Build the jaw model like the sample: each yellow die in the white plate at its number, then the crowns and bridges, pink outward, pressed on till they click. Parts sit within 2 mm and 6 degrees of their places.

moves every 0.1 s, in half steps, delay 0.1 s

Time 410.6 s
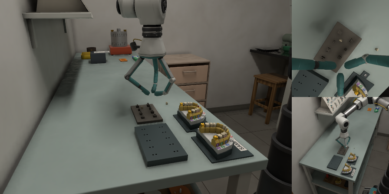C521 R507564405501600500595500530019t500484667i514508668m486508667e529460485

Rt500504504i494497503m506497503
Rt500505504i494497503m506496503
Ri494497503m506496503
Rt500505504i494497503m506496503
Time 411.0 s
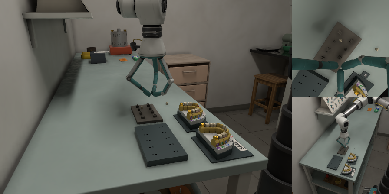C521 R507564405501600500595500530005t500489673i507504672m493504671e529460485

Rt500505503i494497502m506497502
Rt500505503i494497502m506497502
Rt500505503i494497502m506497502
Rt500505503i494497502m506497502
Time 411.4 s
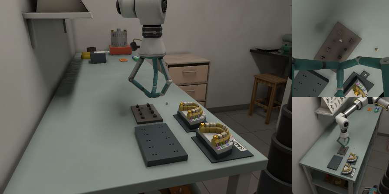C521 R507564405501600500595500530000t500493679i505503678m495502677e529460485

Rt500507501i494497502m506497502
Rt500509499i494497502m506497502
Rt500511497i494496502m506497502
Rt500512496i495496502m506497502
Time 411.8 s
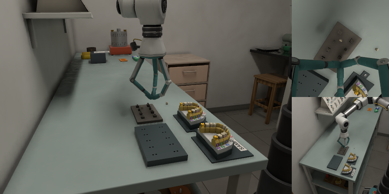C521 R507564405501600500595500530000t500495684i505503684m495503684e529460485

R500498500t500513495i496497503m504497503
R492494507t500513494i497498503m503497503
R479492516500502500500t500513494i499498503m501498503
R463494532500504500500t500513494i501498503m499498503
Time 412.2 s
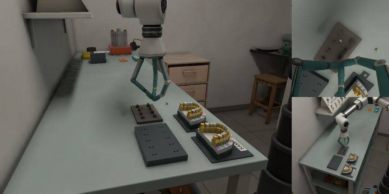C521 R507564405501600500595500530000t500500684i506505690m495505690e529460485

R451500541502506501500t500512494i502498503m498498503
R452508540t500510495i503501503m498500503
R463516532501504503500t500510496i503502504m497502504
R478514518t500509496i504502503m496502503
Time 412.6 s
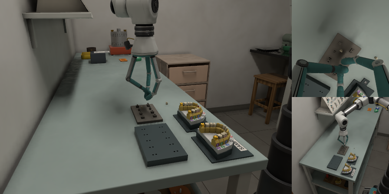C521 R500564411501600500596499528009t500514677i508504695m492504694e530460488

R491508508t500509496i504502503m496502503
Rt500509495i503502502m497502502
R501498498500500500500t500509496m498501502
Rt500509496
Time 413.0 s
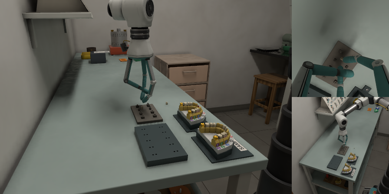C521 R497566413500600500596500527025t500527671i513507699m488507698e530461489

Rt500509495
R503500499t500502498
R503510499500508500500t500502498
R501522498500512500500t500502499
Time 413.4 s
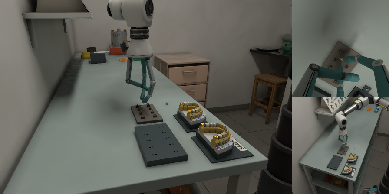C521 R497566413500600500596500527033t500538665i513508699m487508700e530461489

R501528498500514500500t500502499
R501528498t500502499
R503522499t500502499
R503514499
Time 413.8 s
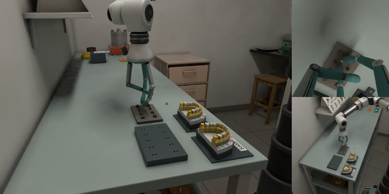C521 R497570413500600500598500521034t500539665i513508699m487508700e530464489

R503508499t500502499
Rt500502498
hold
R501500498t500502498
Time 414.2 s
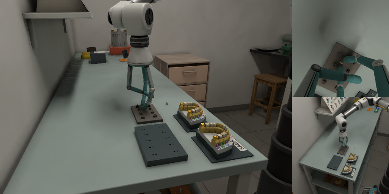C521 R497572413500600500598500521036t500542663i513508699m487508700e530465488

Rt500502499
hold
Rt500502499
Rt500502499
Rt500502499i499499501m501499501
Rt500502499
Rt500502498
Rt500502498i499499500m502499500
Rt500502498i498499500m502499500
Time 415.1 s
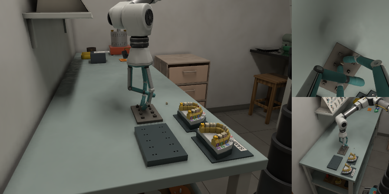C521 R497573413500600500598500521038t500548658i512507700m488507700e530465488

Rt500502499m502499500
Rt500502499m503499500
Rt500502498i498499500
Rt500502498m503499499
Rt500502498i498499500m503498499
Rt500502499i498499500
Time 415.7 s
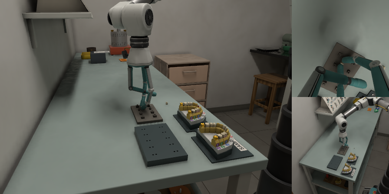C521 R497573413500600500598500521035t500551656i509505700m492505700e530465488

Rt500502499i498499500
Ri497499499m502499499
Ri497499499
Ri496499499m503500500
